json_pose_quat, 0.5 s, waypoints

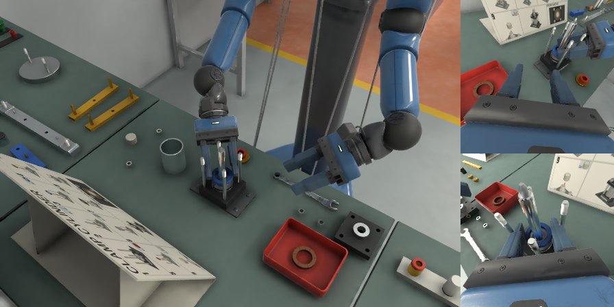R 546 39 928, 63 63 -45, 71 -70 0, 48. L 495 190 968, 63 -63 -45, -71 -71 0, 52. Base. Camera 977 389 1599, -54 -41 -74, -59 80 -1
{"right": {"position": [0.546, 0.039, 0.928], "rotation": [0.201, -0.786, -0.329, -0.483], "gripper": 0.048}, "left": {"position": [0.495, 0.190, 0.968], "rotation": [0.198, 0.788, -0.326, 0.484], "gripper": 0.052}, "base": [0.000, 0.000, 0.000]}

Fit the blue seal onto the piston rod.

{"right": {"position": [0.546, 0.040, 0.914], "rotation": [0.201, -0.786, -0.329, -0.484], "gripper": 0.038}}
